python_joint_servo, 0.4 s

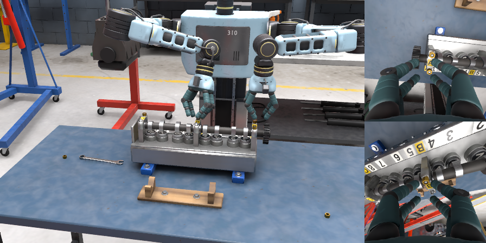R joints 108 22 -105 136 77 -89 43, 337 -61 993, 39 -13 -91, 33 94 0, 20, tips 18 -18 131, 19 18 131, -19 17 131, -19 -18 130. L joints 104 54 -99 132 -82 87 -7, 345 152 1013, -1 0 -100, 10 -99 0, 22, tips 19 19 131, 19 -19 131, -19 -19 131, -19 19 131. Torso joints 721. Base. Camera 1542 127 1516, -89 -17 -41, -19 98 -1
right.servo_j([1.880, 0.391, -1.838, 2.372, 1.347, -1.546, 0.745])
right.gripper.move(0.020)
right.move_thumb(0.018, -0.018, 0.131)
right.move_index(0.019, 0.018, 0.131)
right.move_middle(-0.019, 0.017, 0.131)
right.move_ring(-0.019, -0.018, 0.130)
left.servo_j([1.814, 0.940, -1.723, 2.304, -1.428, 1.511, -0.118])
left.gripper.move(0.022)
left.move_thumb(0.019, 0.019, 0.131)
left.move_index(0.019, -0.019, 0.131)
left.move_middle(-0.019, -0.019, 0.131)
left.move_ring(-0.019, 0.019, 0.131)
torso.move(0.721)
base.move(0.000, 0.000, 0.000)

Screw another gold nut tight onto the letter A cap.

right.servo_j([1.938, 0.699, -1.853, 2.485, 1.382, -1.500, 0.502])
right.gripper.move(0.022)
right.move_index(0.019, 0.019, 0.131)
right.move_middle(-0.019, 0.018, 0.131)
right.move_ring(-0.019, -0.018, 0.131)
left.servo_j([1.830, 0.924, -1.704, 2.409, -1.403, 1.505, 0.011])
left.move_thumb(0.019, 0.018, 0.131)
left.move_middle(-0.019, -0.018, 0.131)
left.move_ring(-0.019, 0.018, 0.131)
